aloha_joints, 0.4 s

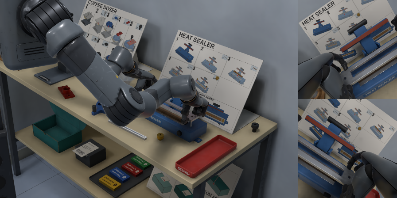R joints 28 38 -56 87 29 -40 37, 595 -114 76, -3 9 -100, 93 36 0, 24, tips 17 19 107, 26 73 109, 6 45 64, -14 42 57. L joints 11 28 -53 99 -12 -70 86, 509 98 79, 5 -10 -99, -93 -36 -1, 24, tips 18 -19 108, 26 -74 109, 6 -45 64, -13 -42 57. Torso joints 796. Base. Camera -170 -1378 1001, 37 79 -50, 91 -41 2
[0.188, 0.484, -0.921, 1.729, -0.203, -1.225, 1.499, 0.24, 0.018, -0.019, 0.108, 0.026, -0.074, 0.109, 0.006, -0.045, 0.064, -0.013, -0.042, 0.057, 0.492, 0.669, -0.971, 1.517, 0.510, -0.702, 0.646, 0.25, 0.017, 0.019, 0.107, 0.026, 0.073, 0.109, 0.006, 0.045, 0.064, -0.014, 0.042, 0.057, 0.796, 0.000, 0.000, 0.000]

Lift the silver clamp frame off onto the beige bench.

[0.188, 0.489, -0.916, 1.744, -0.196, -1.231, 1.488, 0.08, 0.019, -0.032, 0.104, 0.025, -0.063, 0.105, 0.006, -0.045, 0.063, -0.013, -0.041, 0.058, 0.496, 0.677, -0.968, 1.531, 0.520, -0.710, 0.642, 0.09, 0.018, 0.031, 0.104, 0.025, 0.062, 0.105, 0.006, 0.045, 0.064, -0.013, 0.043, 0.056, 0.796, 0.000, 0.000, 0.000]
